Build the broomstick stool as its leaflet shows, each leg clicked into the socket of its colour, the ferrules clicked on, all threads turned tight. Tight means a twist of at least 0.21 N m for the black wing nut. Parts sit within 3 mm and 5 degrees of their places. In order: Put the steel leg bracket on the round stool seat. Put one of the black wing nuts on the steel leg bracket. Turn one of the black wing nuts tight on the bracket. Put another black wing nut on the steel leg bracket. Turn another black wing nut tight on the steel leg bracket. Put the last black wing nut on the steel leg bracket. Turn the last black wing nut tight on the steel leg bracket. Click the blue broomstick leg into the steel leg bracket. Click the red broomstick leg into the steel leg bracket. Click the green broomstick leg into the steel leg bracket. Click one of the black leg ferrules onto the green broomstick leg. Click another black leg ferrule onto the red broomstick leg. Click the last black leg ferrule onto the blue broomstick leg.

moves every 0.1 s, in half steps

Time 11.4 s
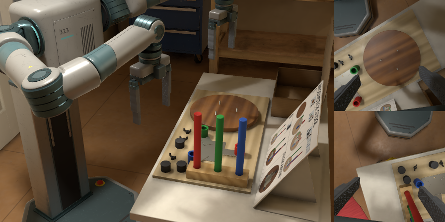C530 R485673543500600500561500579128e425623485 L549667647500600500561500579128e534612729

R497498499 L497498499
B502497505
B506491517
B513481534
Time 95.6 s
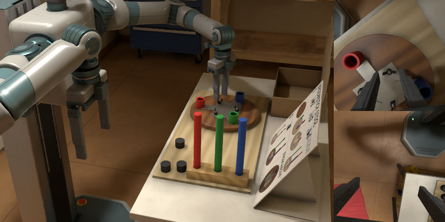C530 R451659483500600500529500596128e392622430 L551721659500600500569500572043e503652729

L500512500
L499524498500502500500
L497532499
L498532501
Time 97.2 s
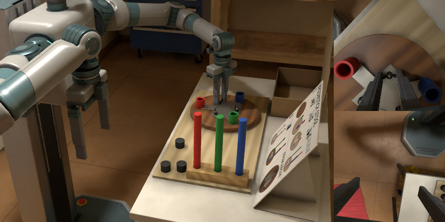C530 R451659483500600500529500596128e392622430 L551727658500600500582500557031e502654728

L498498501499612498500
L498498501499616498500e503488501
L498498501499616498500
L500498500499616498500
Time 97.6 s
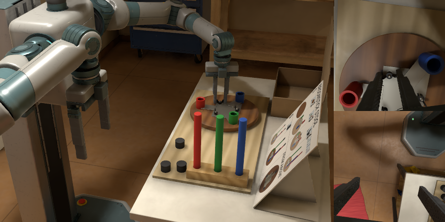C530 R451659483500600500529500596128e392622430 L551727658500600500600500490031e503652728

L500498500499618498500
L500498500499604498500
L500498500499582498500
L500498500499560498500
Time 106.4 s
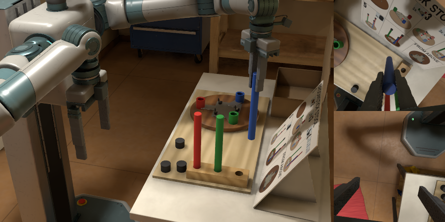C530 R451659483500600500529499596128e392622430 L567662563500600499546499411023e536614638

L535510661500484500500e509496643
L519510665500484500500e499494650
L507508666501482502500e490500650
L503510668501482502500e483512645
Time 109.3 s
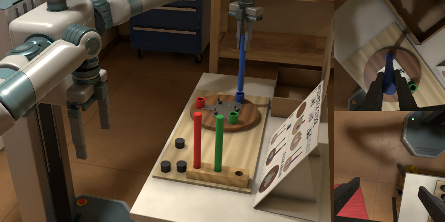C530 R451659483500600500529500596128e392623430 L572670663500600500570500429023e512622721

L497518499
L498518501e500502500
L498524501
L498532501
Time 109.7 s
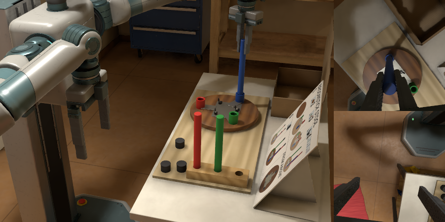C530 R451659483500600500529500596128e392622430 L572674663500600500570500429023e512622722

L498538501
L498538501
L498532501
L498526501
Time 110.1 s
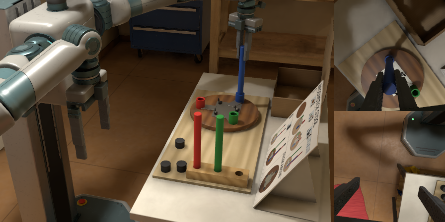C530 R451659483500600500529500596128e392622430 L572681663500600500570500429023e512625722

L498522501
L498520501
L498528501
L498534501
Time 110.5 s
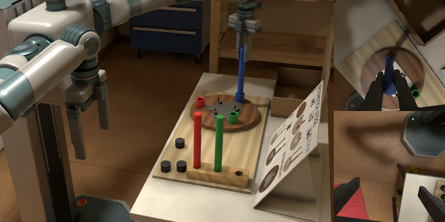C530 R450659483501600500529499596128e392622430 L572682663500600500570500429023e512626722

L498534501
hold
hold
L498526501
L498516501
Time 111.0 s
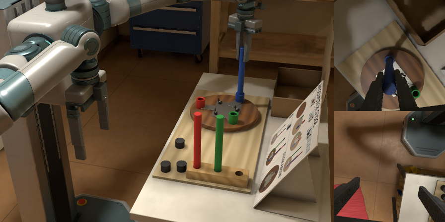C530 R451659483500600500529499596128e393622430 L572682663500600500570500429023e512626722

L498508501
L498500501
L498494501
L498490501
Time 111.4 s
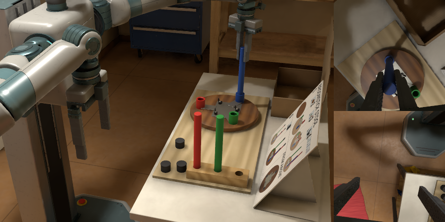C530 R451659483500600500529500596128e392623430 L572682663500600500570500429023e512626722

hold
hold
L496496500
hold
hold
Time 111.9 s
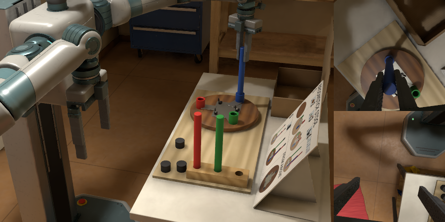C530 R451659483500600500529500596128e392622430 L572682663500600500570500429023e512626723

hold
L498498501
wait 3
L498498501500500500523
L498496501
L498492501
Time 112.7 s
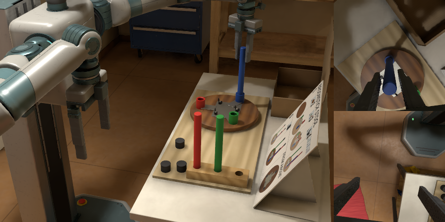C530 R451659483500600500529500596128e392622430 L572682663500600500570500429046e512626723

hold
hold
L498482501
L498460501
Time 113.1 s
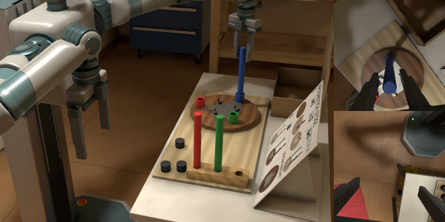C530 R451659483500600500529500596128e392622430 L572681663500600500570500429046e512626722

L497424499
L496390497
L488372479e513438476
L474370448500498500500e519420462
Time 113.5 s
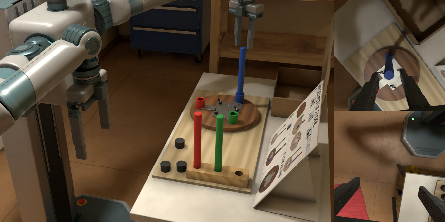C530 R451659483500600500529500596128e392622430 L572664662500600500570499429046e513619720

L458400411e521412452
L443440381500496500500e529432441
L436474362e536454433
L431492353499496503500e542470423
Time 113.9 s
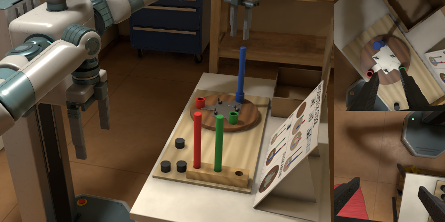C530 R451659483500600500529500596128e392623430 L563651644501600500571499430046e517607712

L431498351499496503500
L431500351498494501500
L431498351498494501500
L429498352498494501500e540476388
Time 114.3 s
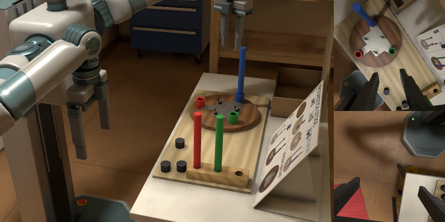C530 R451659483500600500529500596128e392622430 L552651617500600500574500432046e525603696

L430498354498494501500e535472382
L431498353e530472376
L431498353498496501500e524474369
L431498353498494501500e518476361
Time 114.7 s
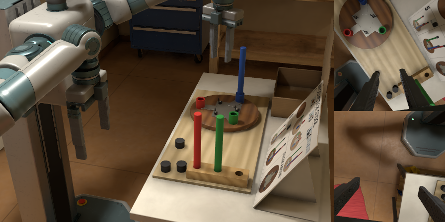C530 R451659483500600500529500596128e392622430 L540651591500600500576500435046e531597674

L431498353e510478359
L431498353497494499500
L431506356
L431518358497496499500
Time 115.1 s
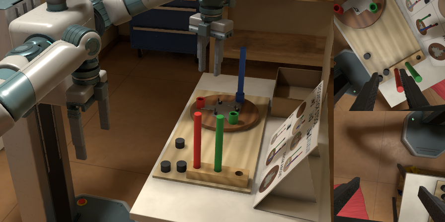C530 R451659483500600500529500596128e392622430 L529651565500600500578500437046e532593649

L443548381498496501500e492518377
L459584413e498538407
L476598452
L488588481
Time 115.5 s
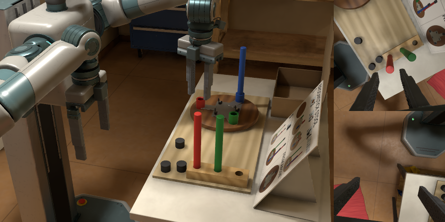C530 R451659483500600500529499596128e393622430 L521663547500600500579501439046e531598631

L496556497
L499526503
hold
L499500503
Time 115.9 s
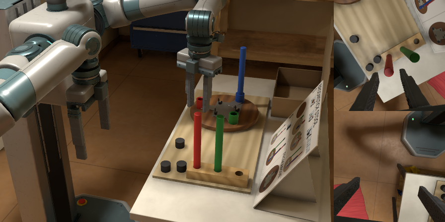C530 R451659483500600500529500596128e392622430 L520671546500600500579500439046e532603631

hold
hold
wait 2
L498498505
hold
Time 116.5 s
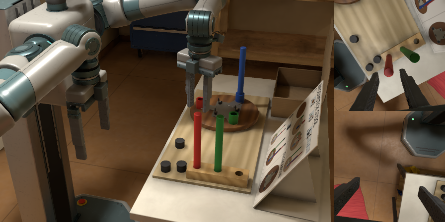C530 R451659483500600500529499596128e392622430 L520671546500600500579500439046e533603631

hold
L499498503
hold
hold
L499514503
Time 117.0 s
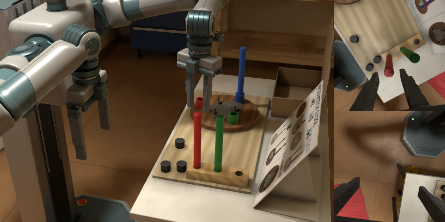C530 R451659483500600500529499596128e392622430 L521671546500600499579500439046e533603631

L499532503
L497552504
L498562501
L496566502e505534493
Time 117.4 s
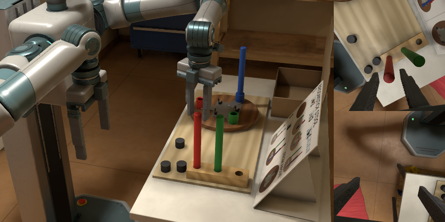C530 R451659483500600500529499596128e392622430 L521680546500600500579500439046e534608631

L498562501e504532491
L497550504
L499534503
L499518503
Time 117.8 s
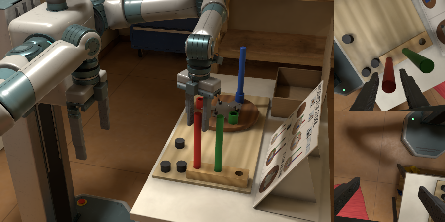C530 R451659483500600500529499596128e392622430 L520688546500600500579500439046e534612630

L499506503
hold
L497498504500500500460
L499498503500500500460
L499498503500500500460
hold
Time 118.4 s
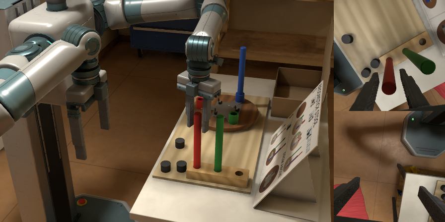C530 R451659483500600500529499596128e392622430 L520689546500600500579500439046e535613630

hold
L499498503499500498475
hold
hold
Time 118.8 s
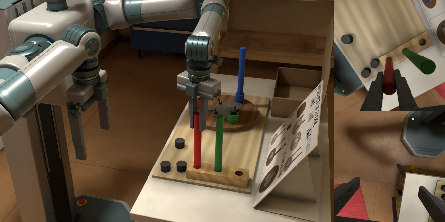C530 R451659483500600500529499596128e392622430 L521689546500600500579500439023e535613630

hold
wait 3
L496474502
L496446502
L497404504
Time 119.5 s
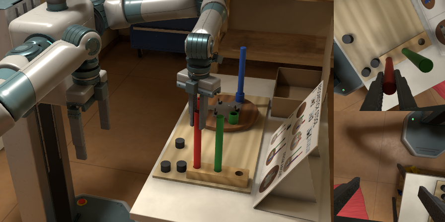C530 R451659483500600500529499596128e392622430 L520686546500600499579499439023e534611630

L493378513
L472370538e486420529
L445388570
L422430604
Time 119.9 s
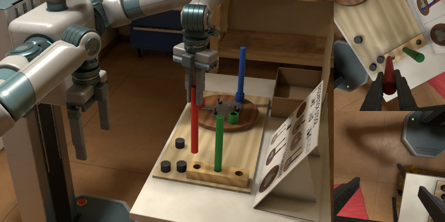C530 R451659483500600501529499596128e392622430 L516665551501600499579499439023e532598636

L411470627
L425500645
L446512656504500503500e502502626
L486514661e497514647
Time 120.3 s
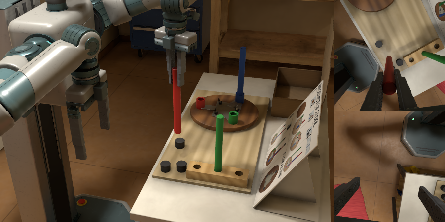C530 R451659483500600501529499596128e392622430 L503662574501600499579498439023e532595655

L520514662e488524665
L544516661e478538676
L555516660e466546678
L561516659e452550678
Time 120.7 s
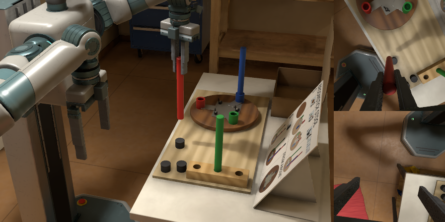C530 R451659483500600501529499596128e392623430 L509665602500600499579499439023e529600685

L563514658e439550669
L563514658e426550662
L562516657e417550648
L560516651
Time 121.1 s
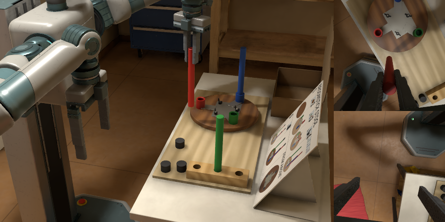C530 R451659483500600501529499596128e392622430 L520667629500600499579500439023e516609714

L557514641
L546510615
L533508584
L519504547
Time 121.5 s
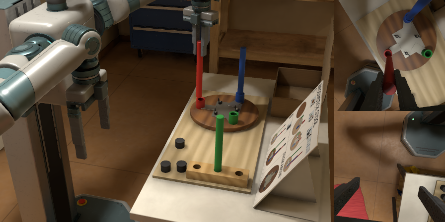C530 R451659484500600500529500596128e392623430 L529669650500600499579500439023e503616730

L508500521
hold
hold
hold
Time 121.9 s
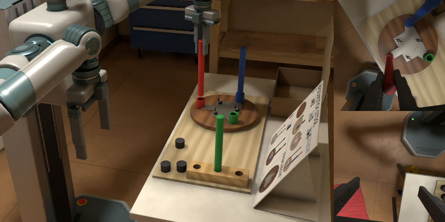C530 R451659483500600500529500596128e392623430 L530670653500600500579500439023e502617732

hold
hold
L497500499
L499500498
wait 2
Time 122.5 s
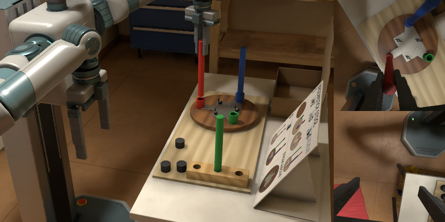C530 R451659483500600500529500596128e392623430 L530670652500600500579500439023e502617731

hold
L497508499
L496518500
L496524502
L498524501
